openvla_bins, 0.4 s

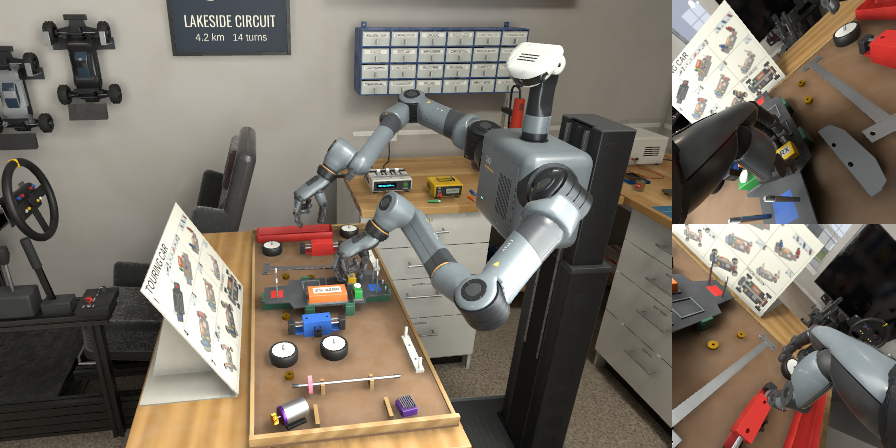R -79 -10 1485, 0 91 41, -95 12 -29, 29, tips 17 15 123, 26 77 124, 6 44 75, -13 41 67. L 40 137 1334, -1 92 40, 99 -4 13, 23, tips 16 -26 123, 25 -66 124, 6 -66 124, -14 -42 57. Base. Camera 737, 1 -91 -41

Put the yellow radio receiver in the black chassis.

128 128 128 128 128 128 78 128 128 128 128 128 128 128 128 128 128 128 128 129 119 124 128 128 128 69 128 128 128 128 127 128 128 126 128 128 129 133 128 128 128
